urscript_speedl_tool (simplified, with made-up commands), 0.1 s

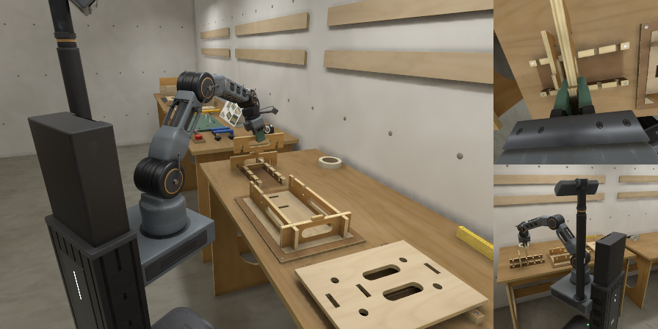R 59 383 1318, 32 94 12, 34 0 -94, 12. Base. Camera 563, 0 36 93, 100 0 0

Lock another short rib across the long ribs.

speedl(in_tool([-0.003, 0.181, -0.031, 0.00, 0.00, 0.00]), a=5)
rq_move(255)
set_base([0.000, 0.000, 0.00])
